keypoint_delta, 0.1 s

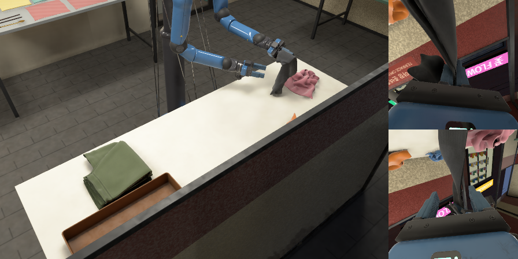R 397 1091 1624, 96 7 -27, 27 0 96, 72. L 522 960 1582, 65 1 -76, 62 -59 52, 10. Base. Camera 1246, 0 69 72, 100 0 0

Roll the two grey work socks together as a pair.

R532502492502498505499497497 L500500500497503498503497502 B500500500
